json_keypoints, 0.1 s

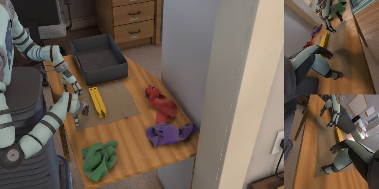R 341 -165 824, 1 2 -100, 48 88 2, 57, tips 13 4 105, 18 74 105, 3 74 105. L 312 28 823, 1 -1 -100, -71 70 -2, 57, tips 12 -5 104, 18 -74 106, 3 -74 105. Base. Camera 367 -1332 1877, 16 76 -63, 98 -20 0
{"right": {"points": [340.3, -166.7, 944.3, 322.6, -198.7, 823.7, 359.6, -130.8, 825.0], "thumb": [12.5, 4.4, 104.6], "index": [18.0, 74.4, 105.4], "middle": [3.2, 74.4, 105.5]}, "left": {"points": [310.4, 28.7, 943.1, 284.9, 54.6, 822.4, 339.4, 0.4, 823.8], "thumb": [12.4, -4.7, 104.5], "index": [17.6, -74.0, 105.7], "middle": [3.5, -74.4, 105.4]}, "base": [0.0, 0.0, 0.000]}

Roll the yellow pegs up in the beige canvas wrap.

{"right": {"points": [340.2, -166.9, 936.9, 322.4, -198.9, 816.2, 359.6, -131.1, 817.5], "thumb": [12.6, 4.1, 104.6], "index": [17.2, 74.3, 105.4], "middle": [3.2, 74.2, 105.5]}, "left": {"points": [310.5, 29.3, 934.8, 285.0, 55.3, 814.1, 339.5, 1.1, 815.4], "thumb": [12.5, -4.4, 104.4], "index": [17.6, -74.2, 105.7], "middle": [3.5, -73.9, 105.4]}}
